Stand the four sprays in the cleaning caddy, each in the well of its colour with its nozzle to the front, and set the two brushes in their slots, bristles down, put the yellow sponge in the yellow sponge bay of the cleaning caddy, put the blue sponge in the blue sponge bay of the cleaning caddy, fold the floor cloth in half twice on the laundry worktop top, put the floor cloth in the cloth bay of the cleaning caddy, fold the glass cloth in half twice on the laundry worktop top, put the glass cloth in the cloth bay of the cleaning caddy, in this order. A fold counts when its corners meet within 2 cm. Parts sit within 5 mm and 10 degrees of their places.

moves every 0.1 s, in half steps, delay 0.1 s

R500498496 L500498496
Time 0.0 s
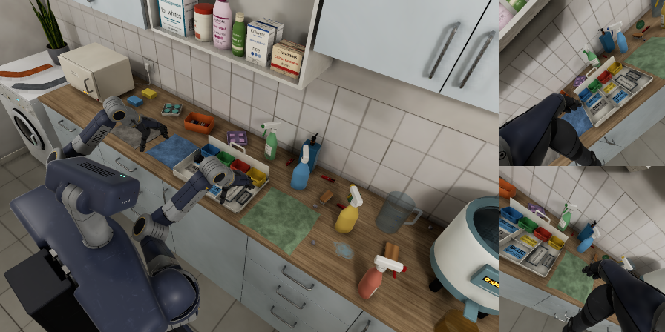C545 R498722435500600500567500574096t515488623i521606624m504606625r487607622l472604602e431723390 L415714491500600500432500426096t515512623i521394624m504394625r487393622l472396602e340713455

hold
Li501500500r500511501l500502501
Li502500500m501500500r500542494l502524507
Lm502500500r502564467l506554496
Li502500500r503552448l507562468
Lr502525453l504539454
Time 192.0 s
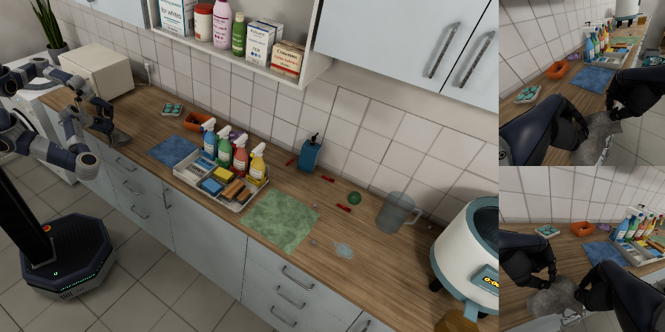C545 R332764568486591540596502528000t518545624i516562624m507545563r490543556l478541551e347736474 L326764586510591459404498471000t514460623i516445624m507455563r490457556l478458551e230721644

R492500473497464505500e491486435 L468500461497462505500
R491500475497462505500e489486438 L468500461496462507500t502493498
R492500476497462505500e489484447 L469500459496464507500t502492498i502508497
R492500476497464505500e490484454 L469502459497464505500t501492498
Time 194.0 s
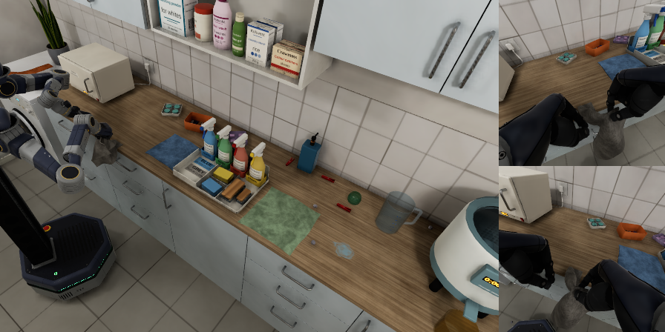C545 R326766555458590515559514580000t518545624i516562624m507545563r490543556l478541551e343728449 L311766566527590465442486419000t514460625i517449626m506456570r490460562l479460556e256731633

R499558502489500508500 L499556502489500508500t500496499i500501500e462522507
R501562503487500507500 L501562503489500508500m500500501e463522506
R502562505487500507500 L502562505487500507500t501494498i501503499m500500499e460522504
R509556514489500508500 L508556515487500507500t501494498r500500498l500499499e459516506
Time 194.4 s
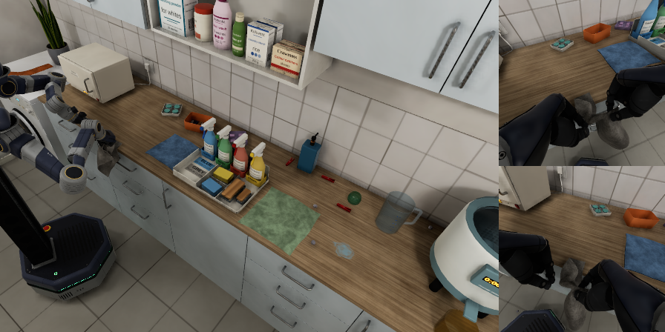C545 R326777556454588508558523578000t518545624i516561624m507545563r490543556l478541551e343732452 L312777567522588459443477421000t514460625i517448626m506456571r490459564l479461558e249737634

R517548527491500509500 L517548527490500506500m500500497l500499498e464506508
R526534541493500505500 L526534541493500505500t501496498i500502499m500500498e473496508
R531520548495500502500 L531520548495500504500t500497499i499500500m500500501r499500500l501500500e479490509
R536512553495500502500 L536510553496500503500r500500502l501501501e485486510
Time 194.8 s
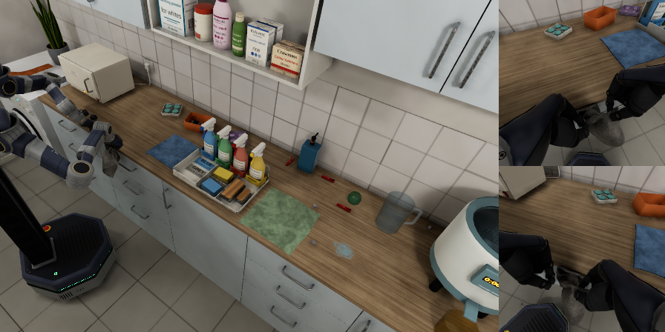C545 R331788563448586501556533576000t518545624i516561624m507545563r490543556l478541551e345735461 L316788573517586452445468423000t514460624i518450625m506456569r490459562l478460556e241738636

R538508553496500503500 L538508553496500503500r500500502l500501502e491486509
R539504554496500503500 L538506556496500503500t501494498i501503499m500500499r500499500l500500501e495484509
R541502555496500503500 L538504556495500502500r500499498l500499499
R538502556496500503500 L540500557495500502500m500500498
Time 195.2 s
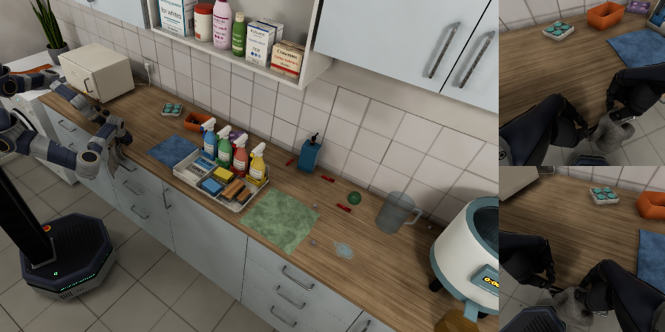C545 R340790575446584498554537575000t518545624i516561624m507545563r490543556l478541551e348733475 L325790585515585449445464424000t514459624i517448626m506456570r490459563l479461557e239735638

R538502556496502503500 L538500556495500504500r500500498l500500498
R539500554496502503500e498484573 L537500555495500504500m500500499e517486502
R538500553496500503500e495482574 L538500553496498503500m500500499e517486502
R532500546497500501500 L532500546497498501500e516492499
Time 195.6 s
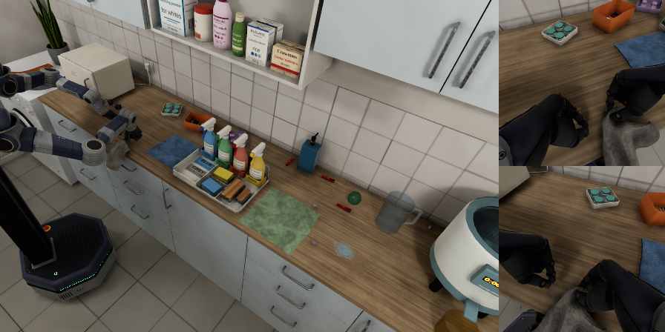C545 R348791586444583495554541574000t517545624i516561624m507545563r490543556l478541551e349731491 L333790597513583445446459426000t514459624i518448626m506456569r490459561l478460556e241733639

R524500535497500501500 L524500535497500501500
R515498519 L514498521t500496499
R503498506 L506498505500500500500
hold
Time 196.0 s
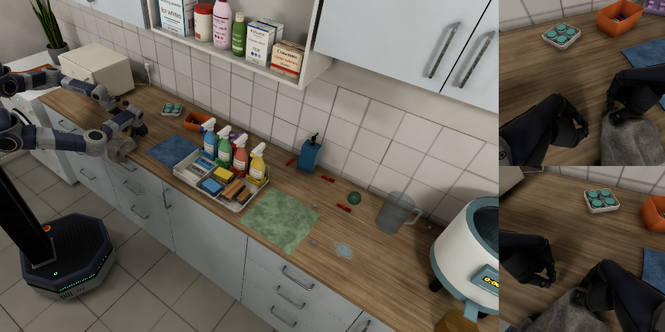C545 R354791594443582493553543573000t517545624i516561624m507545563r490543556l478541551e347729503 L339791605512582444447457427000t514459624i518448626m506456568r490459561l478460555e243731639

hold
hold
hold
Lt501497498
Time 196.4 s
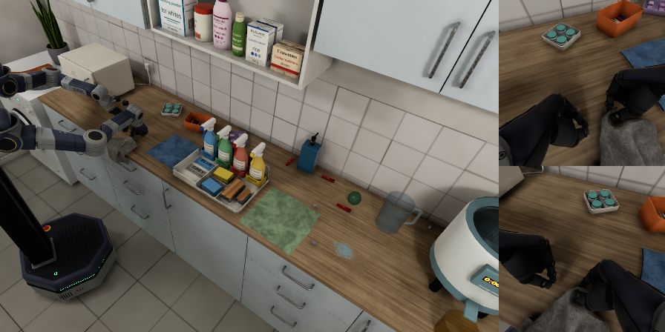C545 R354791594443582493553543573000t517545624i516561624m507545563r490543556l478541551e347729503 L339791605512582444447457427000t514459624i518448626m506456568r490459561l478460555e243731638

Li500503498
Li500503499
hold
hold
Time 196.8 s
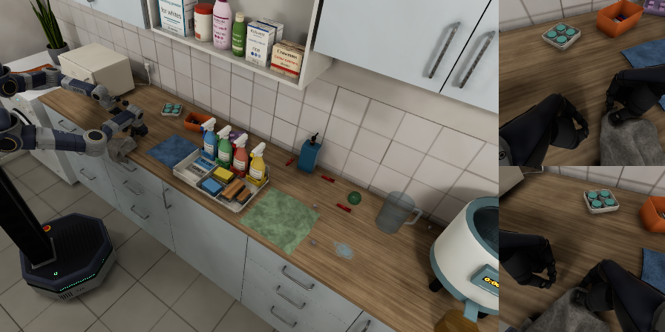C545 R354791594443582493553543573000t517545624i516561624m507545563r490543556l478541551e347729503 L339791605512582444447457427000t514459623i518448625m506456568r490459561l478460555e243731639

hold
hold
R498482499501500498500 L483490502t500498499i500501499
R497466501502500496500 L467482507501500498500t500508501i499491501m500500502r500500502l501500501
R495456504505500496500 L451472513505500496500t500520501i498480501m500500505r500500503l501501503
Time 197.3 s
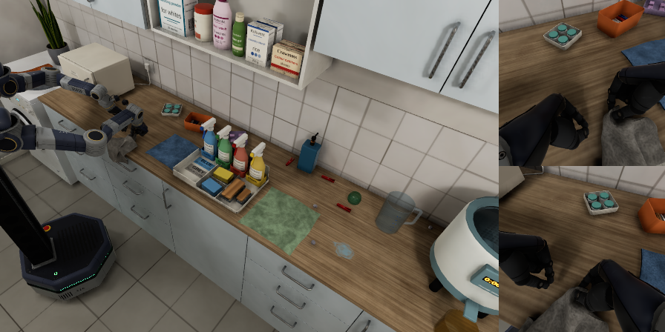C545 R354788594443582494553542573000t517545624i516561624m507545563r490543556l478541551e347729502 L337789606512582444447457427000t514459623i518448626m506456568r490459561l478460555e242731639

R496452507505500496500 L438464515505498494500t500523501i498477501m500500506r500499503e436486514
R496448507505500496500 L430460518505498494500i498484499r500500502e426482513
R495448506505500496500 L427458518505500494500t500507500i499492499r500500502l500500502e424482508
R494448508505500494500 L427458518505500496500i500498499e421480504
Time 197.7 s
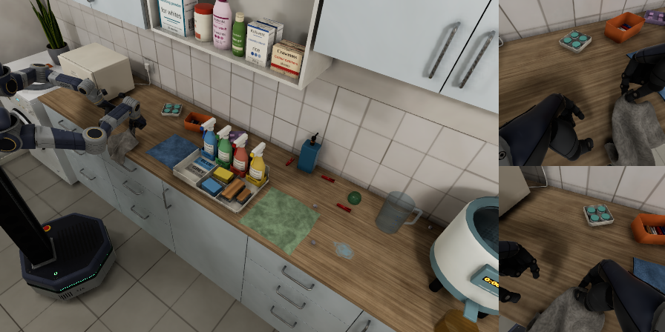C545 R353778596446584497555538575000t517545624i516561624m507545563r490543556l478541551e349724501 L323782610517583448446463424026t514482624i515425626m506456574r490459564l479461558e228729642

R492446511504500493500 L427458518506500497500r500501501e422478498
R488446514504498493500 L427458518508502497500i500501500r500501501e424472494
R484444517505498491500 L425458517510502498500
R483444520506498489500 L423458518512502499500t501499500
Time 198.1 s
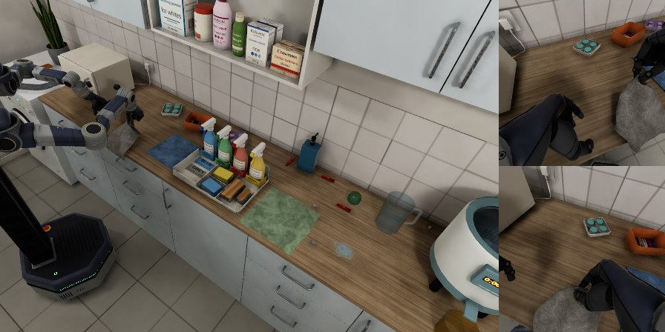C545 R352767600451587499556532576000t517545623i516562624m507545563r490543556l478541551e350719501 L307773615519586452445469422027t514482624i515424626m506456575r490460566l479461560e209723642

R479444523504498488500e499462520 L422456520512502499500
R475444525504498488500 L422456520512502499500i500501500
R474442527505498487500 L423458518512502502500t500499500
R474444527505498487500 L425460517512504502500e421464457
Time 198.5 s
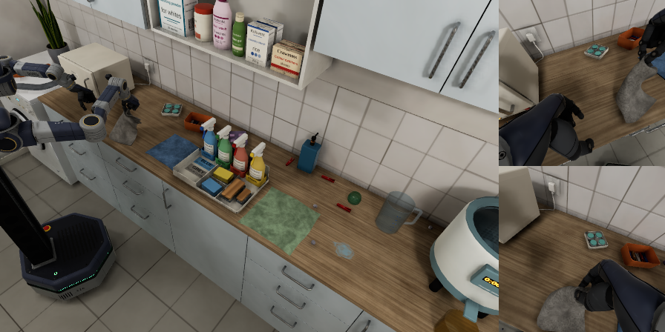C545 R347754606459591501558525578000t517545623i516562624m507545563r490543556l478541551e350711505 L290763620519590460444477420026t515481624i515425626m506456574r490460566l479461560e190717636

R477444526505498487500 L431462516511504501500
R477444526505498487500 L446468512507502499500
R474444527504498488500 L464478508504500500500
R476444528504500488500e482460534 L482490504
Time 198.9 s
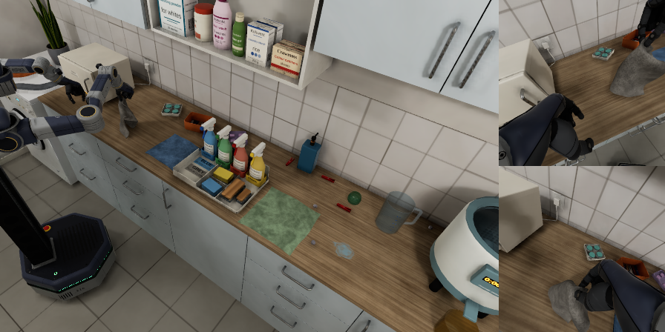C545 R342742612469595503559516579000t517545623i515562624m507545563r490543556l478541551e348703511 L277756624519592467443483420025t515481624i515425626m506456574r490460566l479461560e174711625

R479446527505500487500e482458531
R479452523504498488500 L499500497500500500500
R483464516503498490500
R490478506
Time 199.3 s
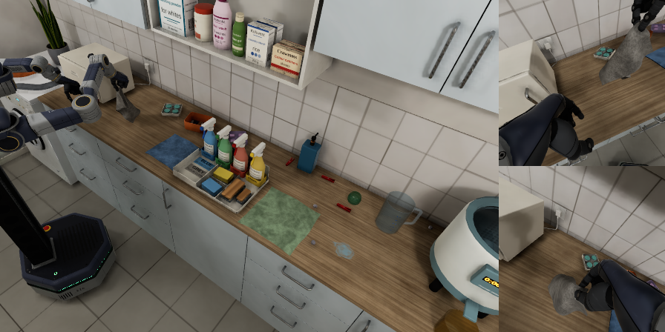C545 R338732619477597505559509580000t517545623i515562624m507545563r490543556l478541551e344695517 L275756625518593467443483420025t515481624i515425626m506456574r490460566l479461560e171711623

L500498496
hold
hold
hold
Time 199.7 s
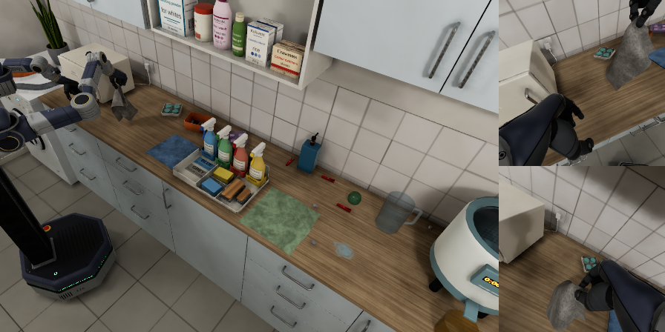C545 R338730620479598506559508580000t517545623i515562624m507545563r490543556l478541551e343694518 L275756624518593467443483420025t515481624i515425626m506456574r490460566l479461560e171711623

hold
hold
hold
hold
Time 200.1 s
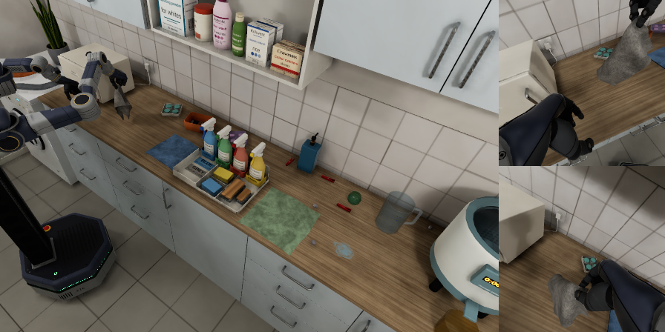C545 R338730620479598506559508580000t517545623i515562624m507545563r490543556l478541551e343694518 L275756624518593467443483420025t515481624i515425626m506456574r490460566l479461560e171711623

hold
R499498497
hold
hold
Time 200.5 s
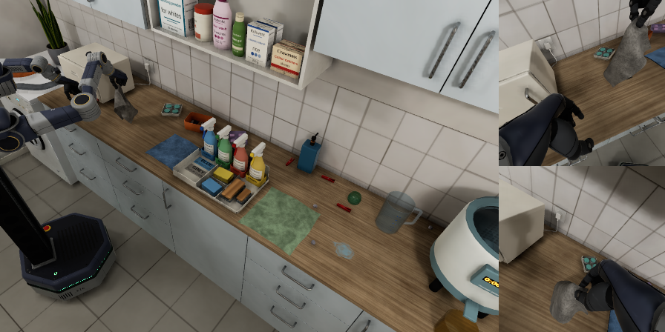C545 R338730620479598506559508580000t517545623i515562624m507545563r490543556l478541551e343694518 L275756624518593467443483420025t515481624i515425626m506456574r490460566l479461560e171711623

hold
hold
hold
hold
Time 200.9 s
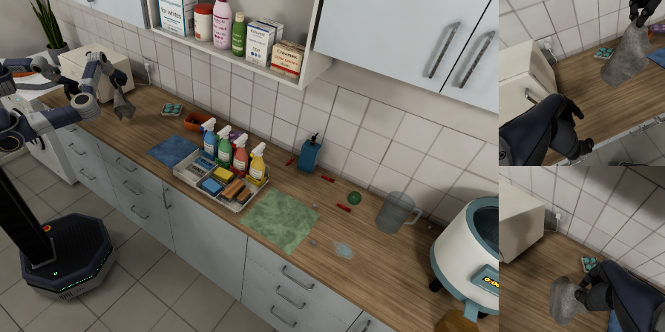C545 R338730620479598506559508580000t517545623i515562624m507545563r490543556l478541551e343694518 L275756624518593467443483420025t515481624i515425626m506456574r490460566l479461560e171711623

hold
hold
hold
hold
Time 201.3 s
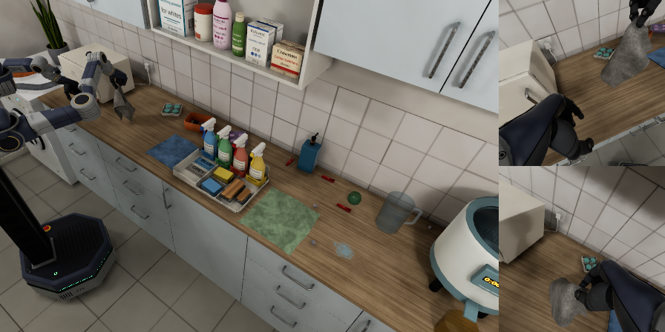C545 R338730620479598506559508580000t517545623i515562624m507545563r490543556l478541551e343694518 L275756624518593467443483420025t515481624i515425626m506456574r490460566l479461560e171711623

hold
hold
hold
hold
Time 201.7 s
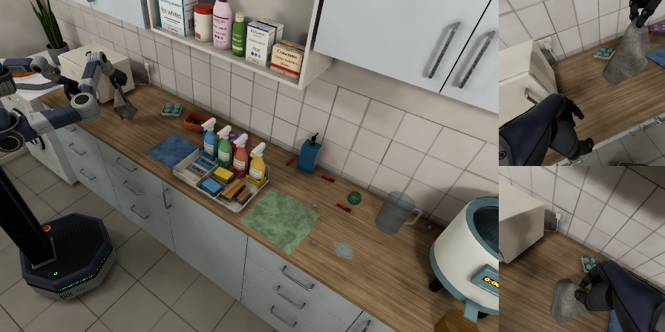C545 R338730620479598506559508580000t517545623i515562624m507545563r490543556l478541551e343694518 L275756624518593467443483420025t515481624i515425626m506456574r490460566l479461560e171711623

hold
hold
hold
hold
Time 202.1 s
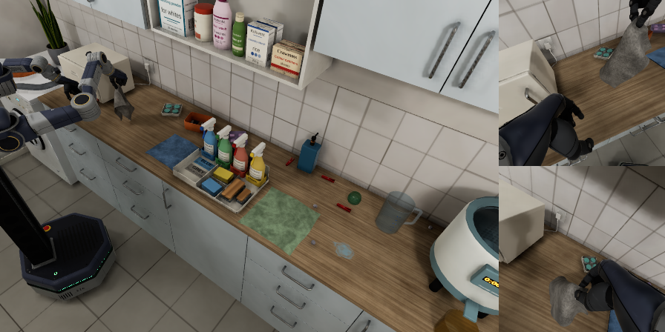C545 R338730620479598506559508580000t517545623i515562624m507545563r490543556l478541551e343694518 L275756624518593467443483420025t515481624i515425626m506456574r490460566l479461560e171711623

hold
hold
hold
hold
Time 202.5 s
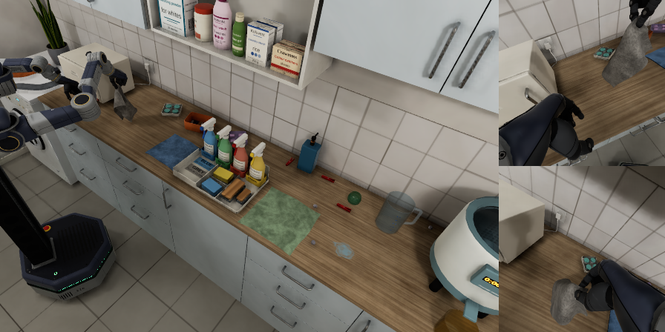C545 R338730620479598506559508580000t517545623i515562624m507545563r490543556l478541551e343694518 L275756624518593467443483420025t515481624i515425626m506456574r490460566l479461560e171711623

hold
hold
hold
hold
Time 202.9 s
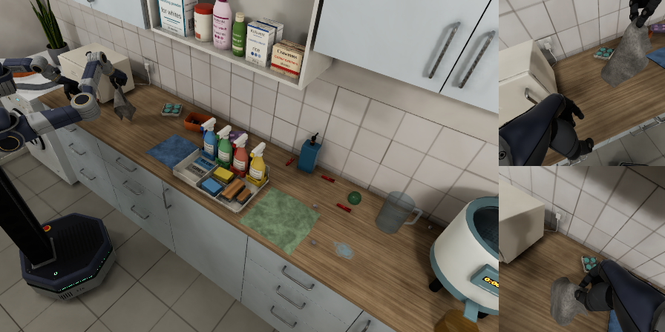C545 R338730620479598506559508580000t517545623i515562624m507545563r490543556l478541551e343694518 L275756624518593467443483420025t515481624i515425626m506456574r490460566l479461560e171711623

hold
hold
hold
hold
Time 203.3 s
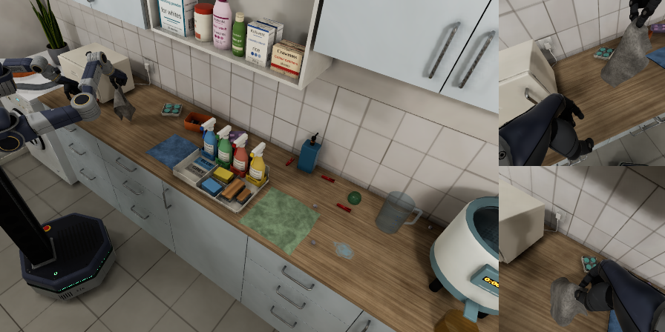C545 R338730620479598506559508580000t517545623i515562624m507545563r490543556l478541551e343694518 L275756624518593467443483420025t515481624i515425626m506456574r490460566l479461560e171711623

hold
Re499514506
Re499536511
Re496552516
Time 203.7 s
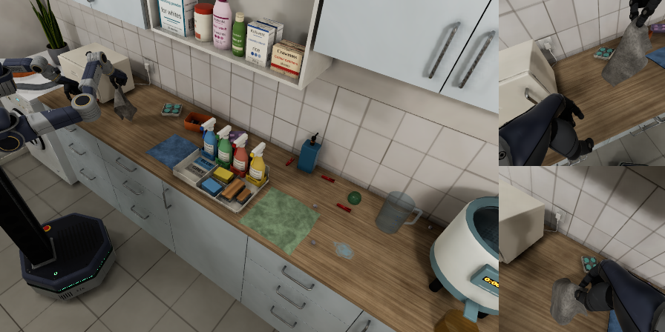C545 R338730620479598506559508580000t517545623i515562624m507545563r490543556l478541551e343695518 L275756624518593467443483420025t515481624i515425626m506456574r490460566l479461560e171711623

Re492562520 L499498497
Re484562526
Re480560526
Re476552528
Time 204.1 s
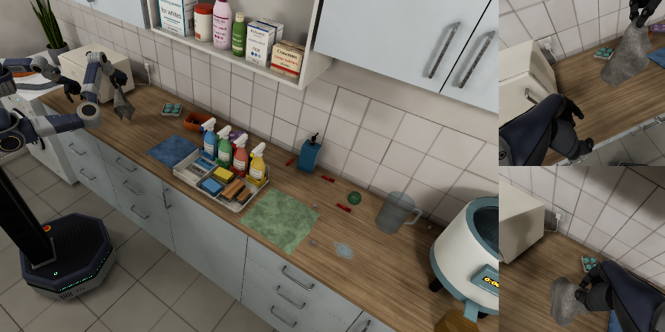C545 R338730620479598506559508580000t517545623i515562624m507545563r490543556l478541551e341708522 L275756624518593467443483420025t515481624i515425626m506456574r490460566l479461560e171711623

Re473550526
Re469544529
Re465542529
Re462538530
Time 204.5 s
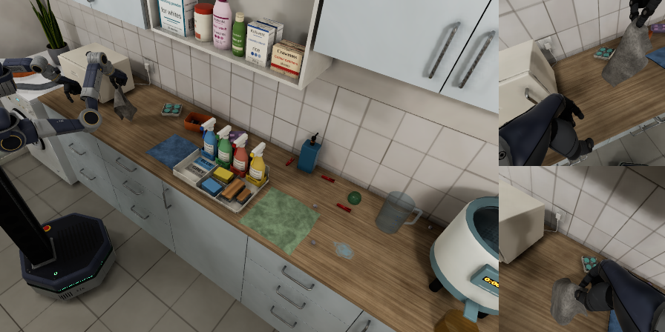C545 R338730620479597506559508580000t517545623i515562624m507545563r490543556l478541551e336719528 L275756624518593467443483420025t515481624i515425626m506456574r490460566l479461560e171711623

Re460534529
Re455530530
Re452526531
Re452520531
